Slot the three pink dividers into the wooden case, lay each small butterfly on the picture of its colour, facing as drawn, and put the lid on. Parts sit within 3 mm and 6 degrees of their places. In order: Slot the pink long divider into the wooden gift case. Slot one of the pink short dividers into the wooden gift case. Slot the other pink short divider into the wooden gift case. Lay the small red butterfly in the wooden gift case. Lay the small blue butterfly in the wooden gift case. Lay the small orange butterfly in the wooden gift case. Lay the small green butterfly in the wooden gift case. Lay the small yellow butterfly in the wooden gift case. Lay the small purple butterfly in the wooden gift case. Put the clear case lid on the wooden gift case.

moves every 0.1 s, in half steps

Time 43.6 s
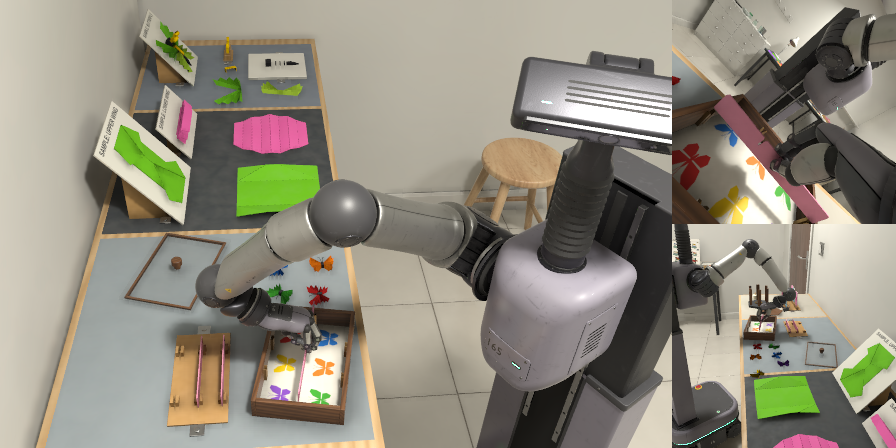C539 R493730454528596498596472494000t513537603i520545605m505544605r492537547e507642435

Re498508494
hold
hold
hold
hold
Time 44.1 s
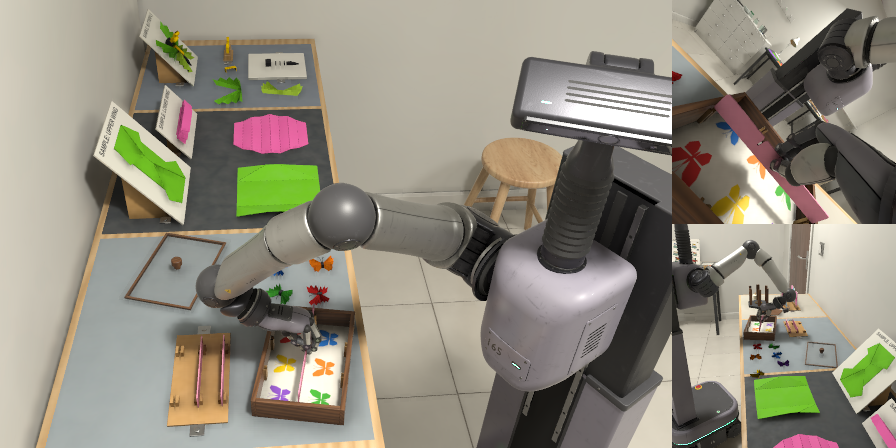C539 R493731454528596497596472495000t513537603i520545605m505544605r492537547e506643434

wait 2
R504502499499500502500
R504506501t498529482i494478487m497479485
R504512501
R502518499
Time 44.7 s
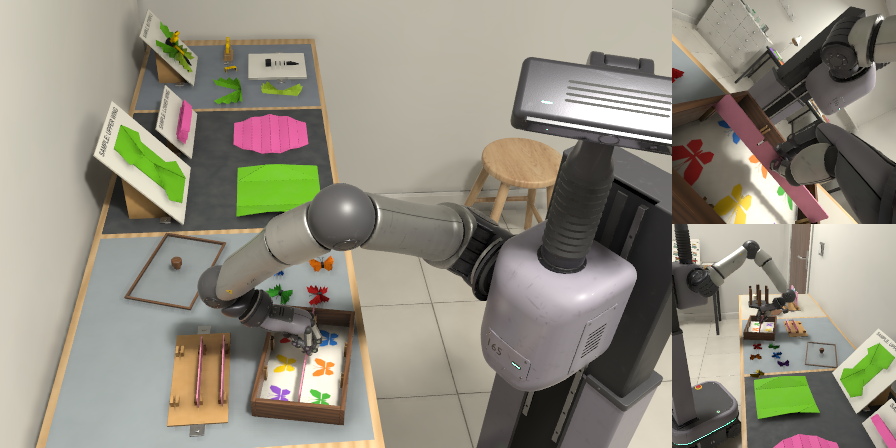C539 R493732454527596496596473495000t513537603i520545605m506544605r492537547e506644434

R502524499
R502526499
R502524499
R502522499
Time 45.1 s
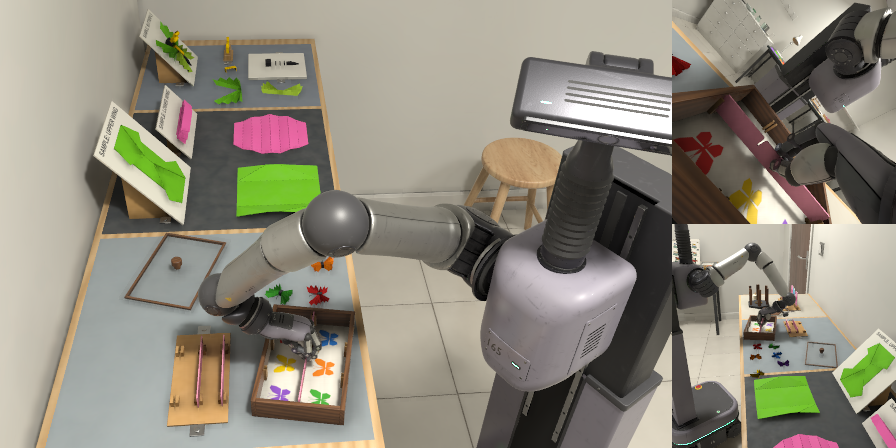C539 R493737454527596496596473495000t513537603i520545605m506544605r492537547e504646434

R502516499
R504510499
R504504499
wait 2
Rt498516492i497488494m498489493
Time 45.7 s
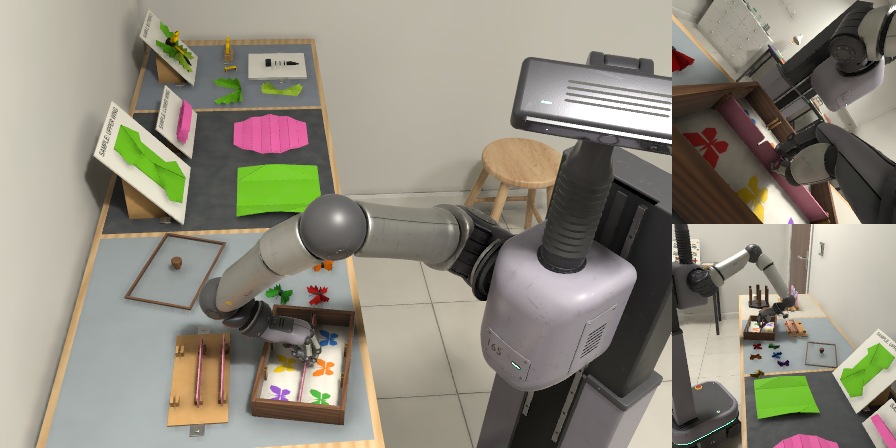C539 R493738454527596496596473495000t513537603i520545605m506544605r492537547e504648434

Rt500499500i500499500m500499500
Rt500499500i500502500m500501500
Rt499498500i500503500m499503500
Rt500498500i500504500m499504500
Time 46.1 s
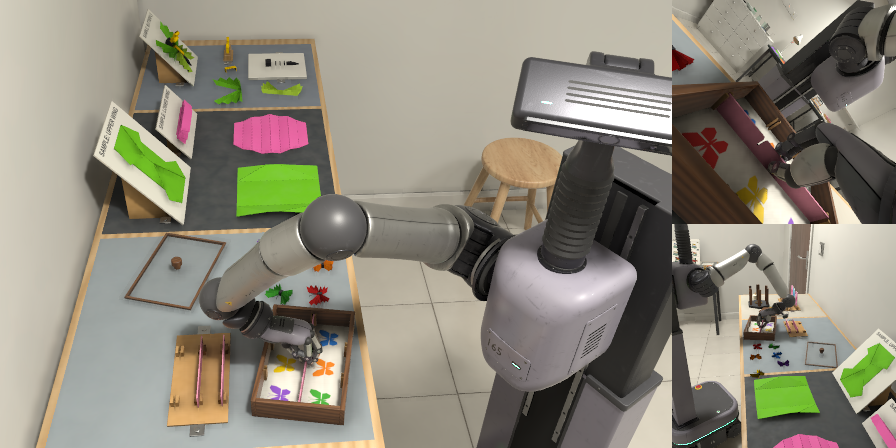C539 R493739454527596496596473495000t513534604i520547605m507546606r492537547e504648434

R502500499t500494500i500506500m499508499r500499502
Rt499492501m499506500r500499504
Rt499494501r500499504
Rr500499505
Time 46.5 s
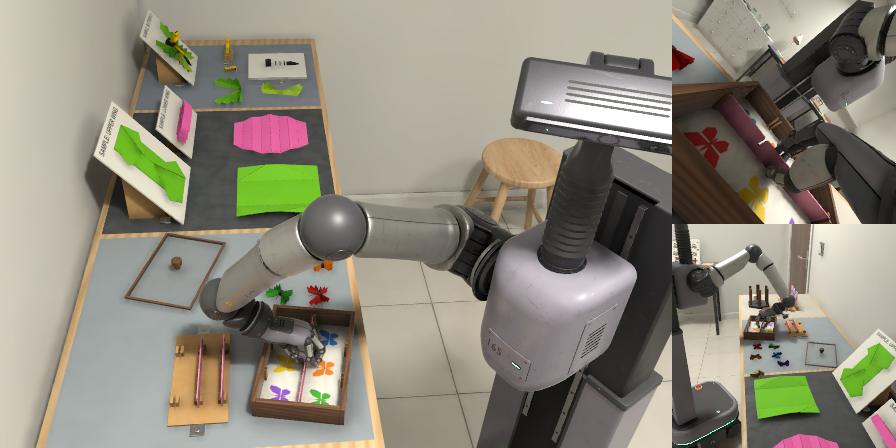C539 R493739454527596496596473495013t513527604i520552605m506553605r492535550e503648434

Rr500499504
R502488499r500499504
R502470499
R502448499
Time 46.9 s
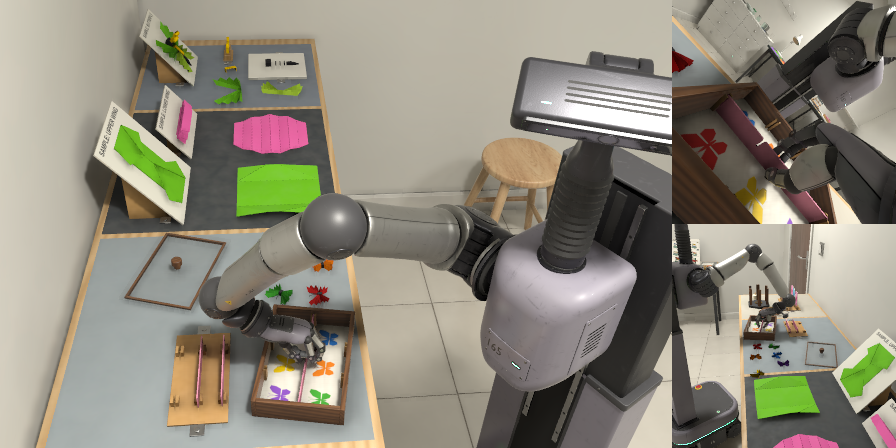C539 R493737454527596496596473495015t512526605i520553605m506553606r492534555e504647434

R504430499
R504436499
R502458499
R502482499
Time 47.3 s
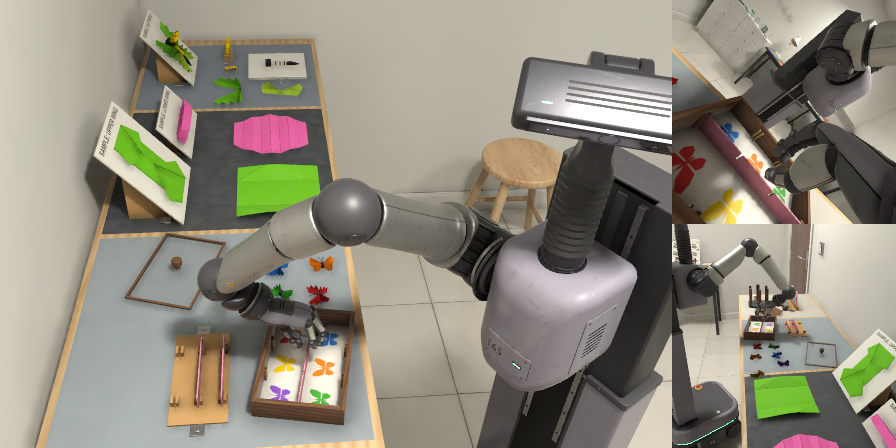C539 R494727454527596496596473495015t512526605i520553605m506553606r492534555e508641434

hold
hold
hold
R496486499500512500500
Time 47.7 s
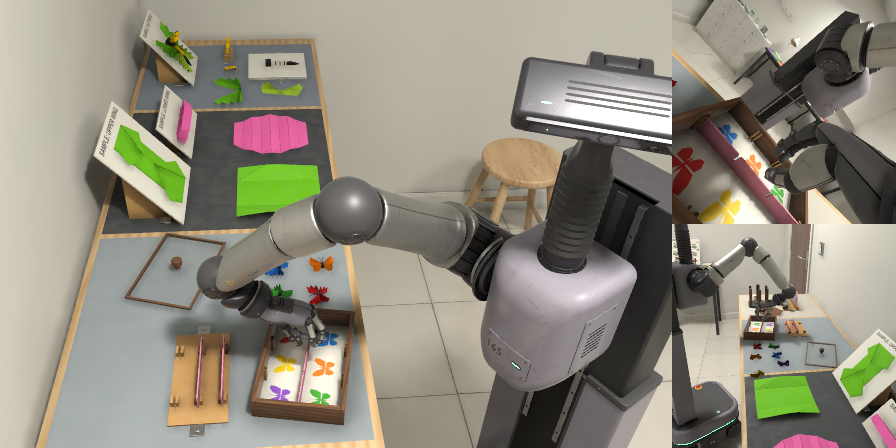C539 R493727454527596496596473495015t512526605i520553605m506553606r492534555e509641434

R489476499499524502500
R484476501500534506500
R484486501499540511500
R483494499500544515500
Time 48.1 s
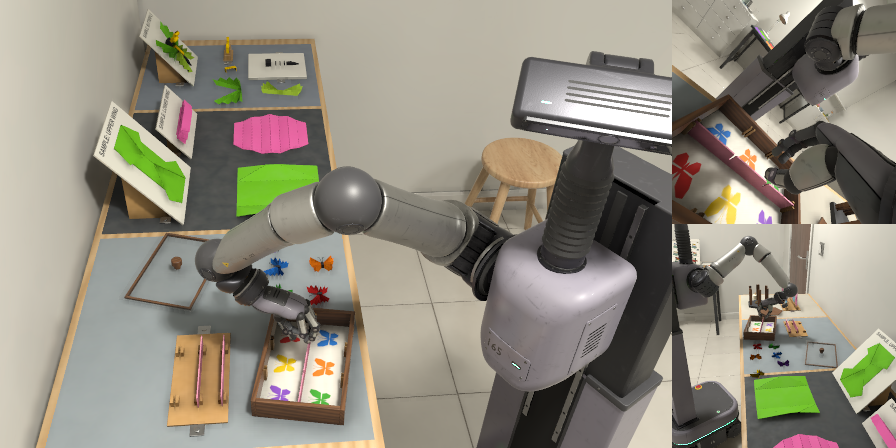C539 R490724454522597491594476476015t512526605i520553605m505553606r492534555e508639437

R483498499501544518500
R481498499502542520500
R483498499502542522500
R483498499501542523500
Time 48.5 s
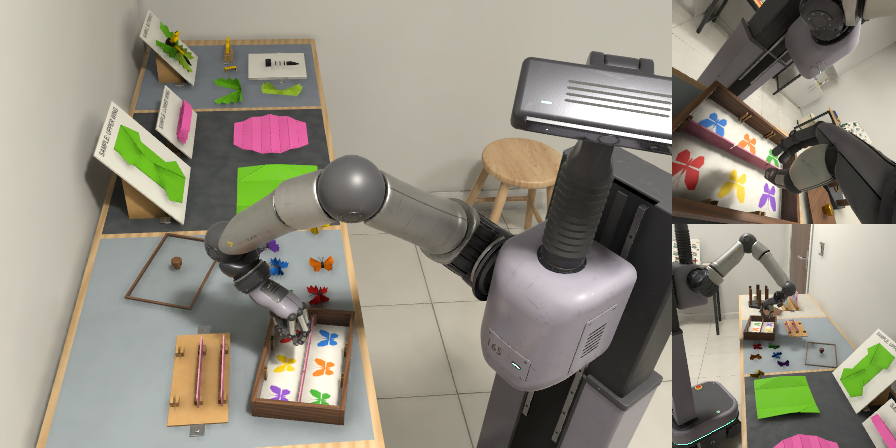C539 R487724454508599488587487453015t512526605i520553605m505553606r492534555e509636440

R483498499501542523500
R485498498501542523500
R482498497501542523500e520474513
R484498496501542523500
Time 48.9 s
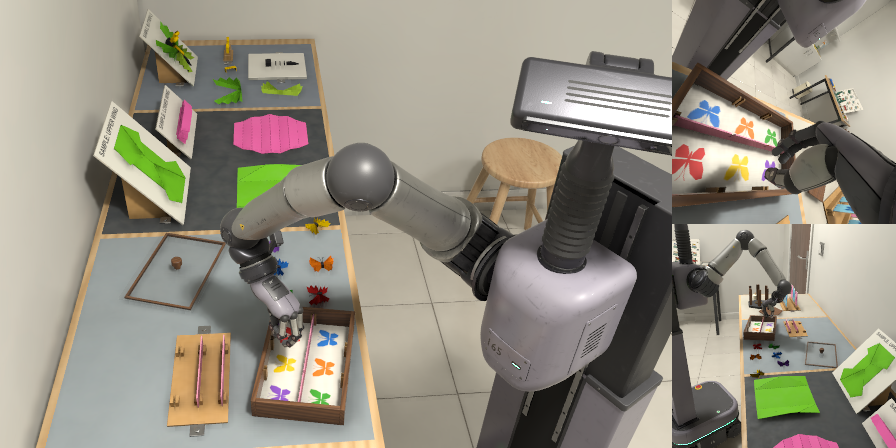C539 R483724453491599488574498432015t512526605i520553605m505553606r492534555e512632441

R482498497501542523500
R483498499500542521500
R480498497499542519500
R480498497496544516500
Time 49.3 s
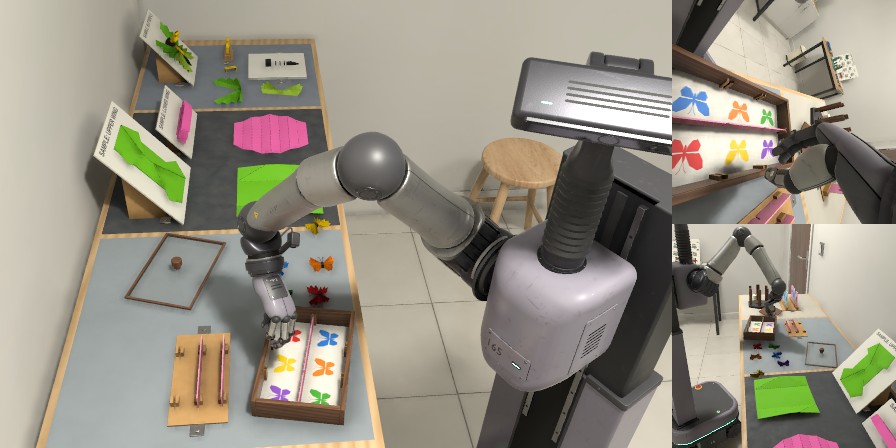C539 R478724453476597493551506414015t512526605i520553605m505553606r492534555e516628443

R480498497494544514500
R479498498493546511500
R478498496492546507500
R476498497489544503500
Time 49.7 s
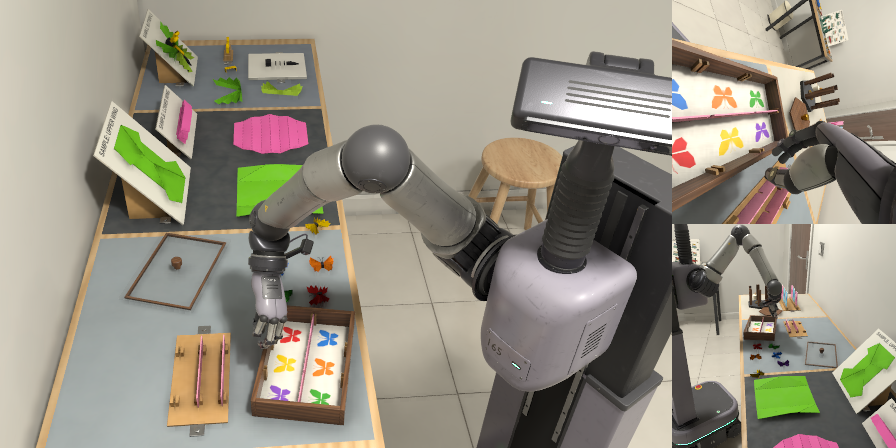C539 R475723453470595495529504404015t512526605i520553605m505553606r492534555e517626444

R476498497485544500500
R477498499485544500500
R477498499485546500500
R476498497485546500500
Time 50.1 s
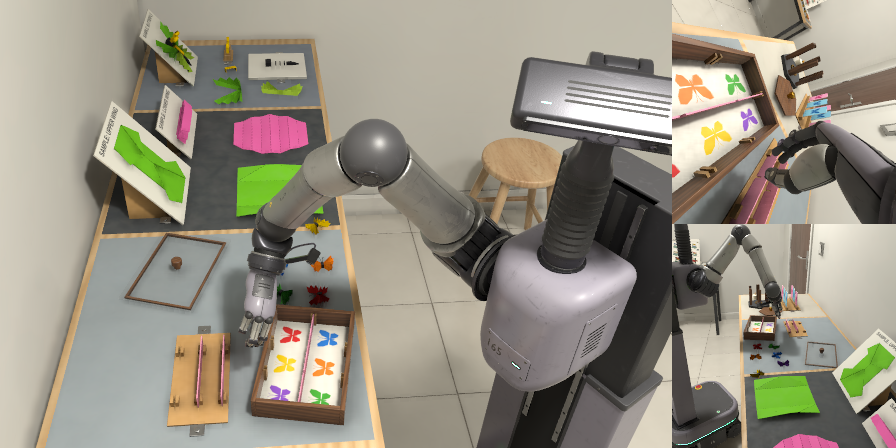C539 R470723453469595495503496400015t512526605i520553605m505553606r492534555e517626447

R478498496485544498500
R476500497485544498500
R476500497485544498500
R477498499485544498500
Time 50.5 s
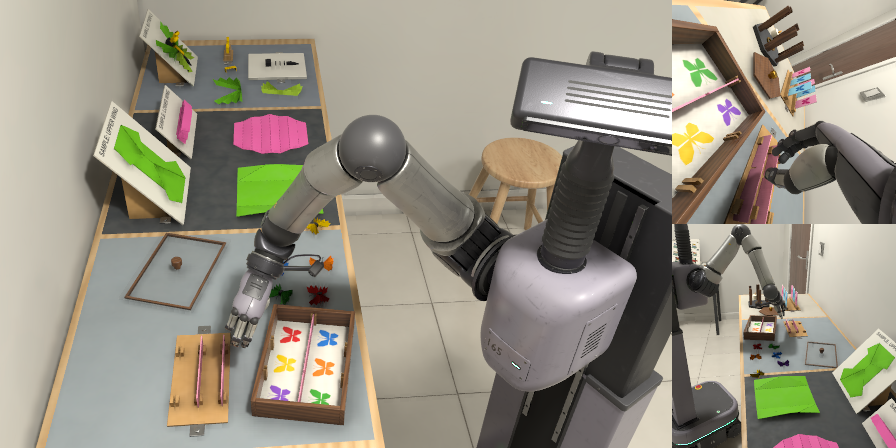C539 R466724452469595495477487404015t512526605i520553605m505553606r492534555e516625449

R477498499484544496500
R477498499482542495500
R476498497481542493500
R477498499481542491500
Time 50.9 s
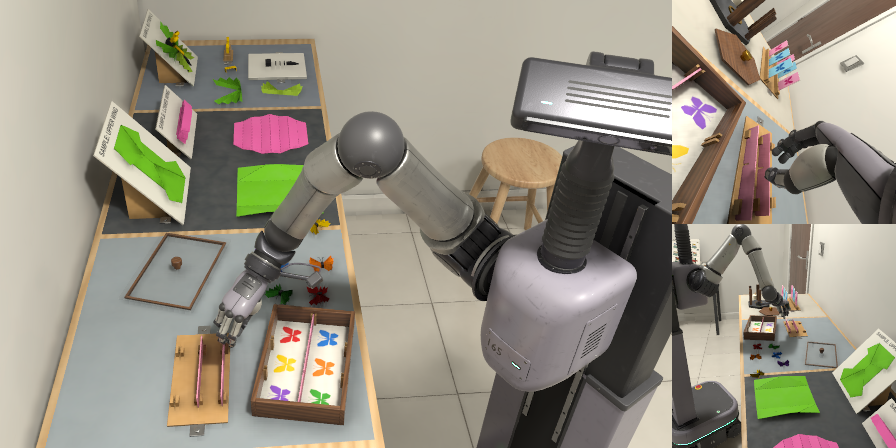C539 R462723452471595493453479414015t512526605i520553605m505553606r492534555e516625451

R475498499481542491500
R477498499483544493500
R476498497485544492500
R477498499485544492500
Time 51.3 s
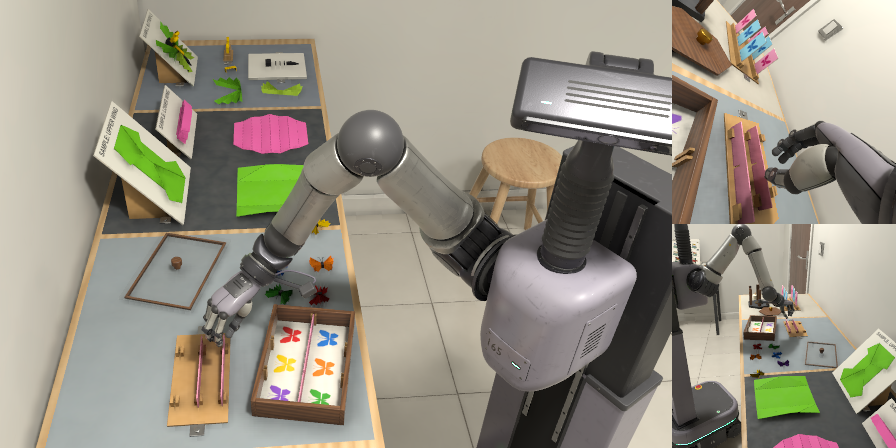C539 R457723452473596490432474432015t512526605i520553605m505553606r492534555e516625452

R476498497487544491500
R475498499488544493500
R476498497490546495500
R476498497493546496500
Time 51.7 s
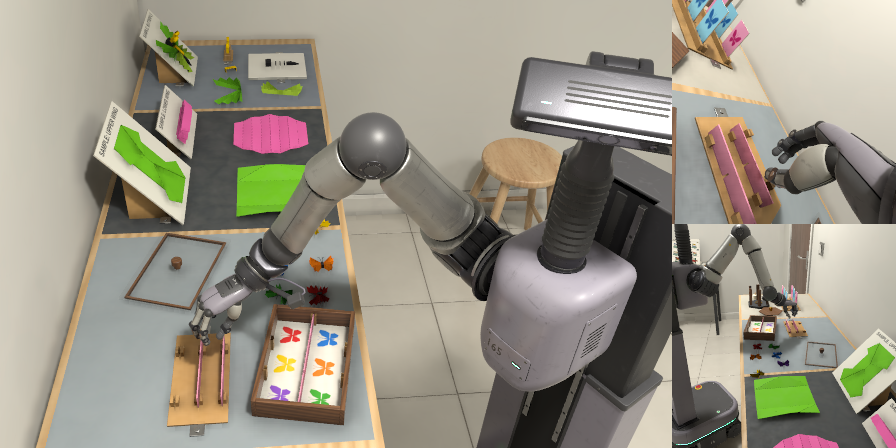C539 R453723452475596490415473454015t512526605i520553605m505553606r492534555e516625450

R476498497496546495500
R476498497496546495500
R475504495497546497500
R480524496499540498500
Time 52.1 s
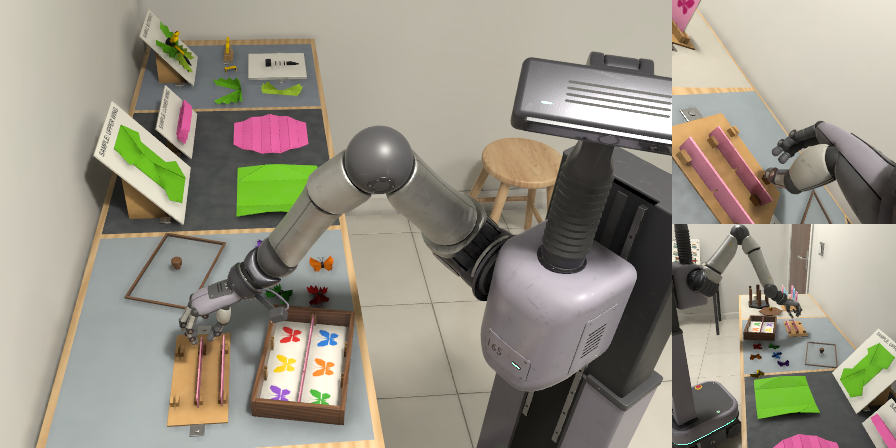C539 R448724452476597495405475479015t512526605i520553605m505553606r492534555e518626443

R484542496500532500500
R493540498
hold
R499506498500502500500
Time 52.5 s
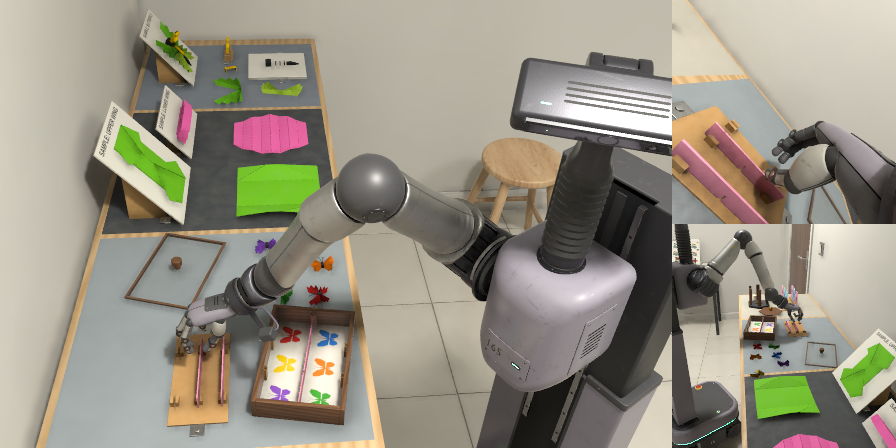C539 R447730452475597497404475490015t512526605i520553605m505553606r492534555e516632436

hold
R502498499
hold
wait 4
R502518499
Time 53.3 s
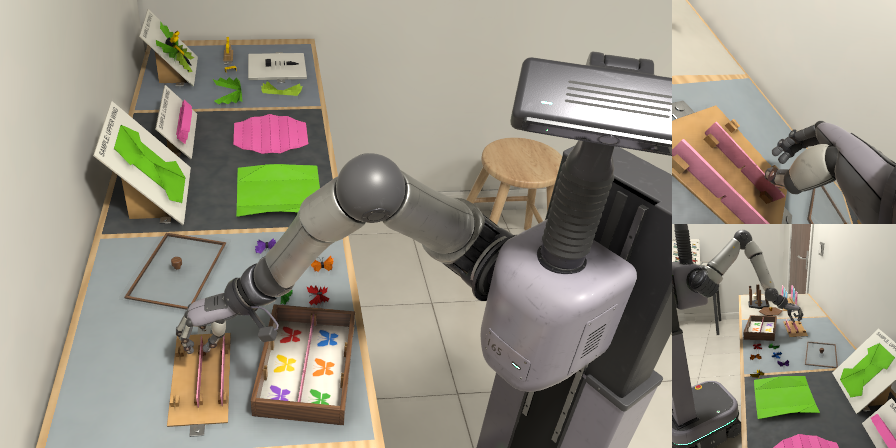C539 R447730452476597497404476490015t512526605i520553605m505553606r492534555e515632436

R502538501
R502550499500502500500
R500548500
R500530500
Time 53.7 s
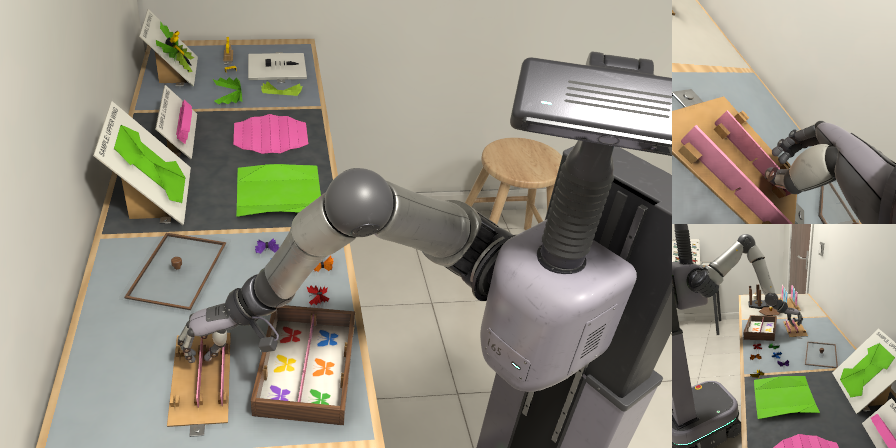C539 R447737452476597497403476491015t512526605i520553605m505553606r492534555e511638434

R502514499
hold
hold
hold
Rt500506500i500495500m500494500
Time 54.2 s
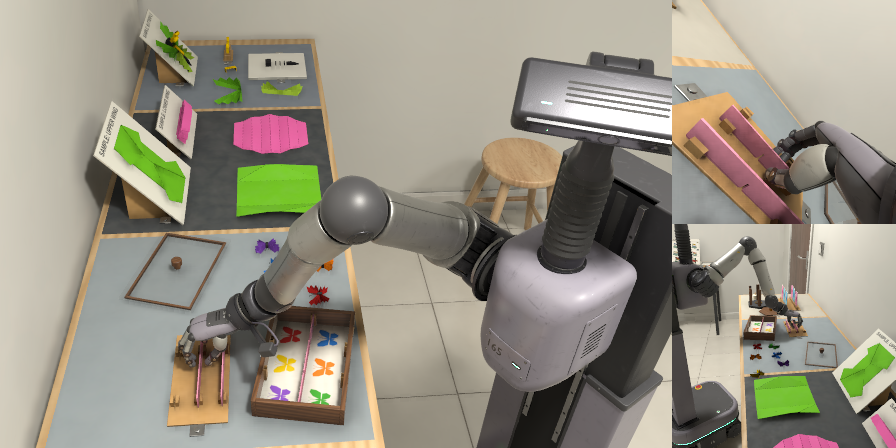C539 R447739452476597497403476491015t512526605i520553605m505553606r492534555e510639433

hold
Rt500506500i500494500m500494500
Rt500505500i500494500m500494500
Rt500505500i500494500m500494500
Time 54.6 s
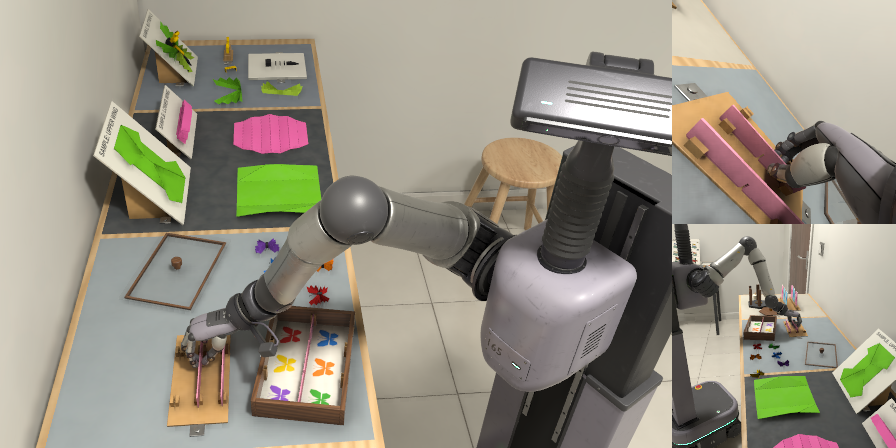C539 R447739452476597498403476491002t512532605i520546606m506546606r492534555e510639433

Ri499497499m500499499
Rt502516493i497493496m499493495r500500499
Rt505531482i496487492m498486490r500500497
Rt507538473i495481489m498481487
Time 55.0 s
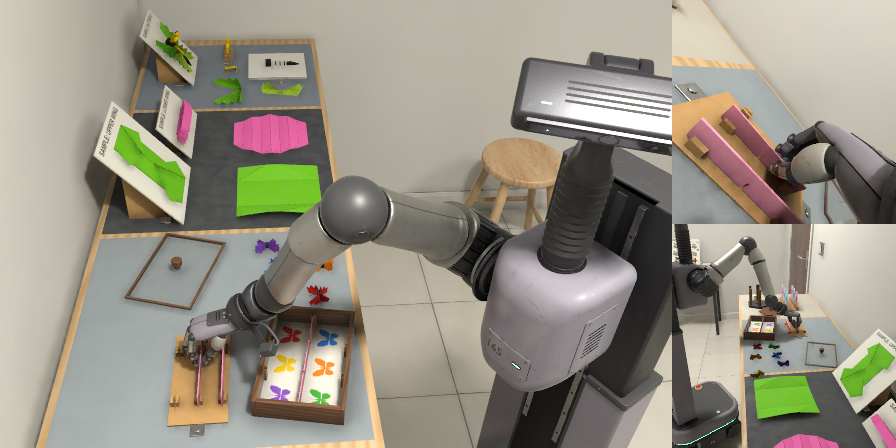C539 R447739452476597498403476491000t512535604i519544605m505544605r492534554e510639433

Rt507536475
R500484500r500500498
R500460500t506535476r500500498
R502428499500498500500m498481487r500500498
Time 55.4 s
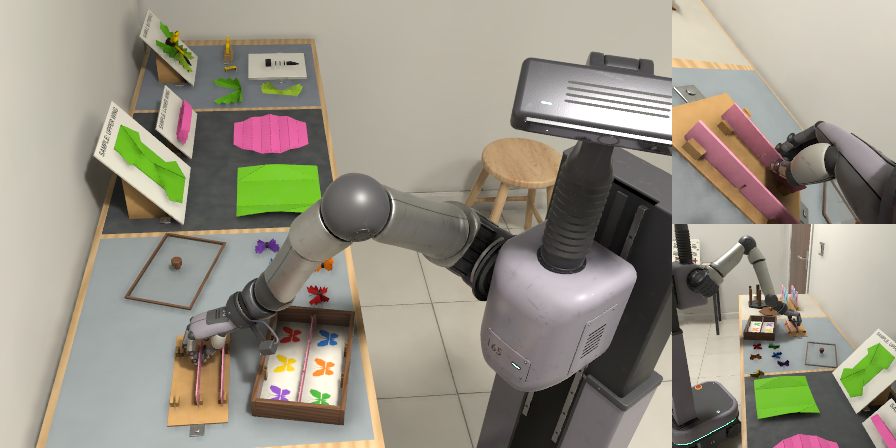C539 R447737452476597498403476491000t513536603i520544605m505544605r492534551e511638434

R506402500500496500500
R518394503502486499500r500500498e566416553
R534406509502472499500
R546432513500460500500
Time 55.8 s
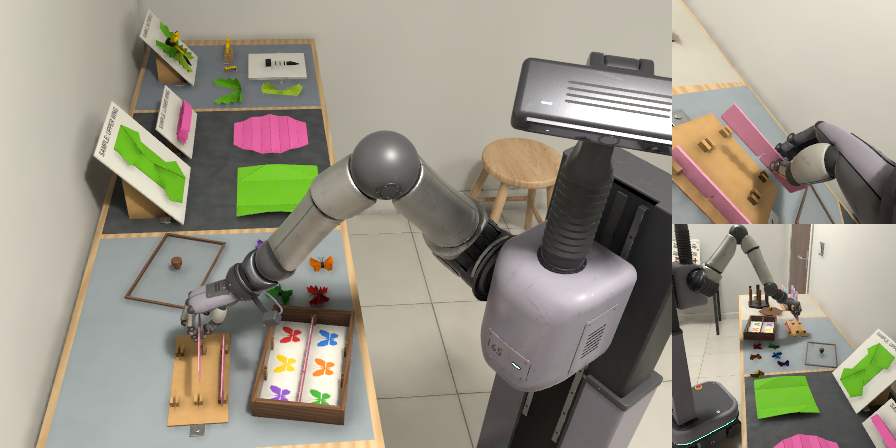C539 R449721452476597496404476484000t512536603i520544605m506544605r492534549e521624442

R553462516500454500500r500501498
R552484514500452500500e514472575
R554496513500452500500e504488541
R553498511500452500500e495500510
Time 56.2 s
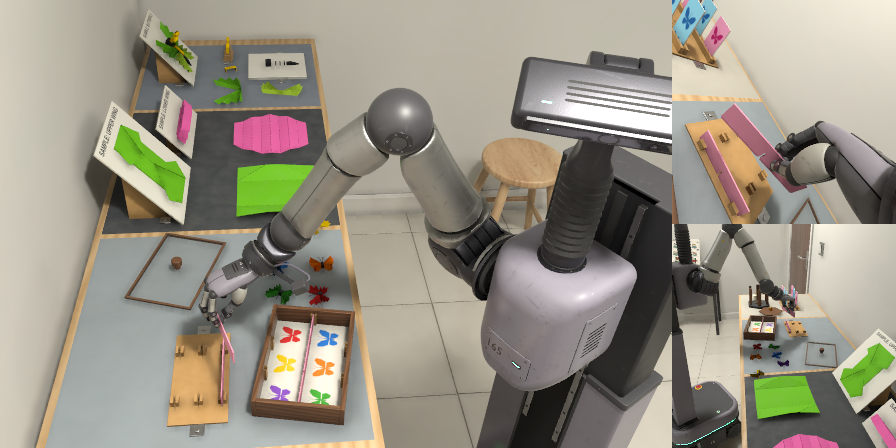C539 R457716455478597490412476459000t512536603i520544605m506544605r492535547e525618455

R554500513500452500500r500501499e488508489
R554500513499450498500e486510489
R554500513499450498500e487508504
R554500513499452498500
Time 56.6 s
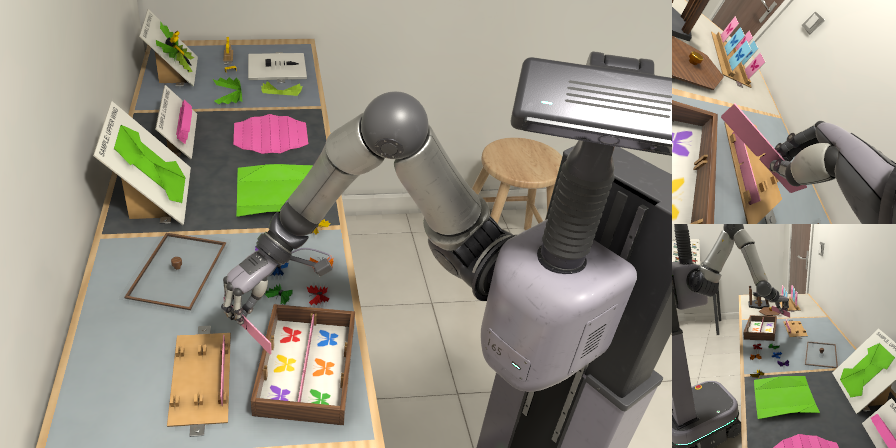C539 R467716457482597484428476435000t512536603i520544605m506544605r492536547e523619455

R554498513500452500500
R554498513500452500500
R552498514502450499500
R552500514502450499500
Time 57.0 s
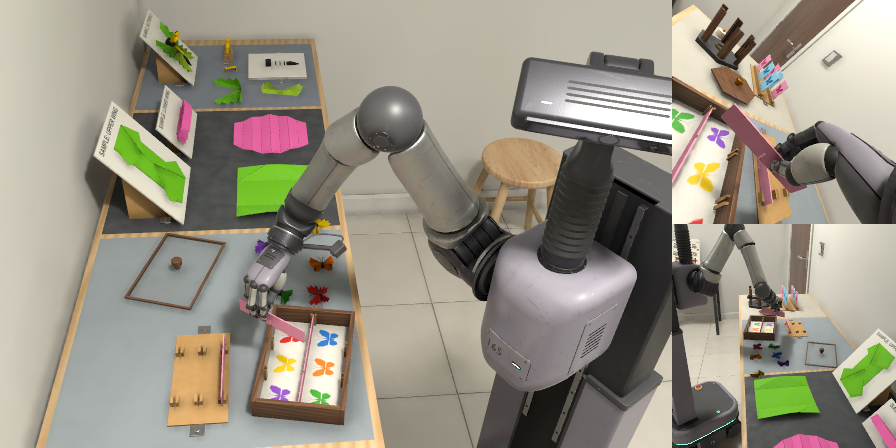C539 R476716459487597479449475418000t512536603i520544605m506544605r492536547e522619459

R552500514502452499500e482512503
R552504514499452498500e473516493
R552512514499452498500
R545534512499456498500
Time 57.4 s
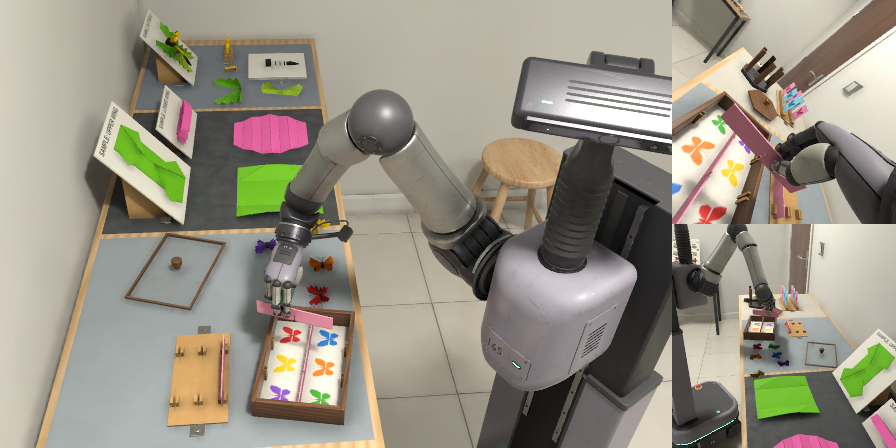C539 R485717462493597477475476406000t512536603i520544605m506544605r492536547e518621459

R536562510500466500500
R525566505500478500500
R513546500
hold
